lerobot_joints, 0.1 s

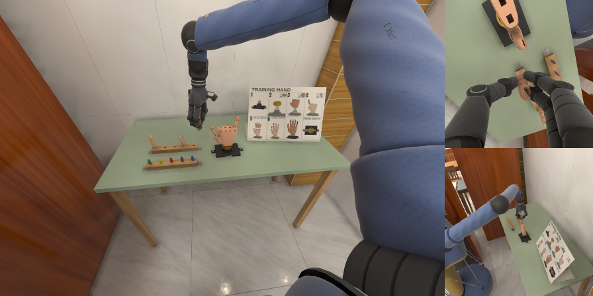R joints 125 28 -123 97 -66 29 19, 813 -137 164, 1 8 -100, -75 66 4, 4, tips 0 -11 176, 15 17 178, -15 14 177. Torso joints 496. Base. Head -18 39. Camera 137 -31 562, 73 -24 -64, -32 -95 0
{"j1.pos": 124.7, "j2.pos": 27.7, "j3.pos": -122.7, "j4.pos": 97.0, "j5.pos": -66.4, "j6.pos": 29.0, "j7.pos": 18.9, "grip.pos": 3, "thumb_x.pos": 0.0, "thumb_y.pos": -11.5, "thumb_z.pos": 175.6, "index_x.pos": 15.2, "index_y.pos": 16.8, "index_z.pos": 177.5, "middle_x.pos": -15.2, "middle_y.pos": 13.6, "middle_z.pos": 177.1, "t1.pos": 496.1, "forward.pos": 0.0, "left.pos": 0.0, "turn_left.pos": 0.0, "pan.pos": -18.5, "tilt.pos": 39.3}

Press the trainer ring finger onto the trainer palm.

{"j1.pos": 128.3, "j2.pos": 31.0, "j3.pos": -123.5, "j4.pos": 98.4, "j5.pos": -68.9, "j6.pos": 32.1, "j7.pos": 16.0, "grip.pos": 0, "thumb_x.pos": 0.0, "thumb_y.pos": 15.5, "thumb_z.pos": 160.6, "index_x.pos": 15.2, "index_y.pos": -7.2, "index_z.pos": 166.5, "middle_x.pos": -15.2, "middle_y.pos": -7.4, "middle_z.pos": 168.1, "t1.pos": 495.2, "forward.pos": 0.0, "left.pos": 0.0, "turn_left.pos": 0.0, "pan.pos": -18.4, "tilt.pos": 39.2}
